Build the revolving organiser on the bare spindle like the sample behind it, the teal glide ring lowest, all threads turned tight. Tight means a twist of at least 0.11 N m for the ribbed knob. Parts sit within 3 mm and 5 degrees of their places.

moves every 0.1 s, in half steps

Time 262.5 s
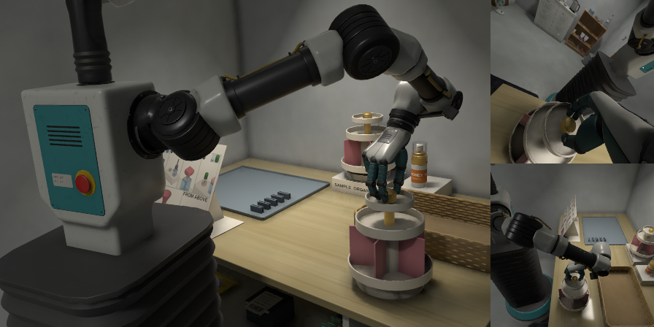C516 R570591487500600500423501436033t515523625i524570626m506570625r490542557l478542552e547508449

R497496497500392500500t500501500m500499500l500499503
R497496497500392500500i500499500r500498506l501497504
R496496498500392500500r500499505l501498503
R497496500500392500500l501499503
R497496500499392499500r500500502
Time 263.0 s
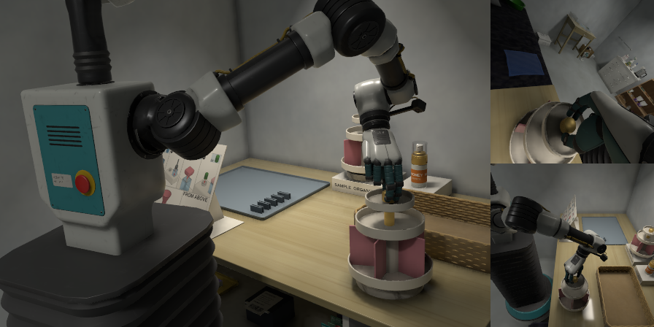C516 R570591487500600501504501400031t515524625i524570626m506569625r490541564l479538557e543498455

R497496500499394499500r500500502
R497496500500394500500l500500501
R499496499500394500500r500500502l500500501
R499496499500400500500l500500501
R497496500499432499500
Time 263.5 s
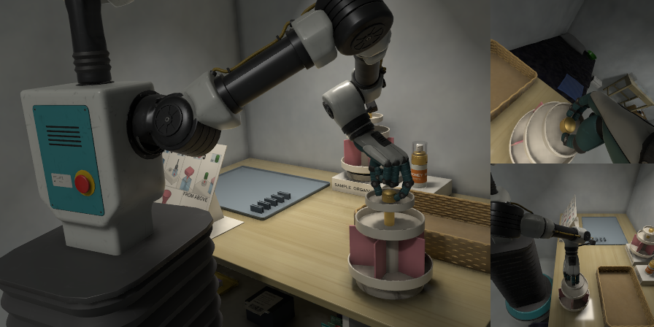C516 R570591486499600500579501439031t515524625i524570626m506569625r490540566l479539559e542496440

R496498501500470497500
R497498503
hold
hold
hold
